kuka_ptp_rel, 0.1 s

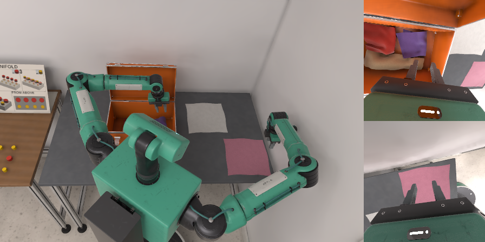R joints 102 31 -122 70 -79 70 -90, 746 -291 156, 9 -11 -99, -82 -58 -1, 41. L joints 92 63 -95 112 89 -78 82, 551 309 189, 10 -11 -99, 54 -83 15, 34. Torso joints 712. Base. Camera -278 -287 1329, 56 31 -77, 56 -83 8

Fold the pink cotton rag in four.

R: PTP_REL {A1 -0.08, A2 0.01, A3 -0.03, A4 0.04, A5 -0.06, A6 -0.10, A7 0.06}
L: PTP_REL {A1 -0.11, A2 -2.62, A3 0.28, A4 -0.59, A5 0.16, A6 -0.40, A7 -1.73}
L: GRIP(35.5)
SET_torso({t1 1.3})
